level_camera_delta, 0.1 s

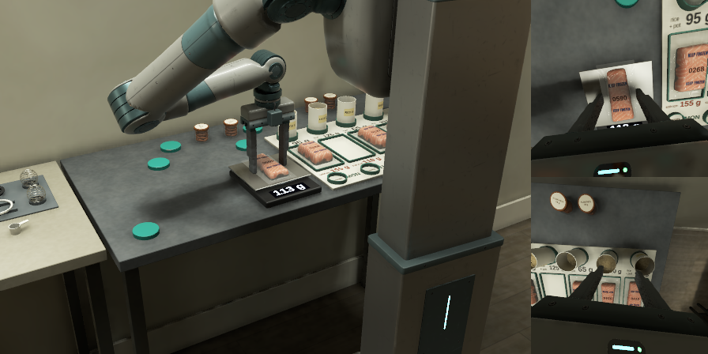R 368 625 1826, 0 100 0, 92 0 40, 75. L -1 714 1420, 0 100 0, 87 0 49, 76. Base. Camera 761, -1 47 88, 100 1 0

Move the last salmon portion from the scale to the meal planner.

R500500500 L500499500 B500500500
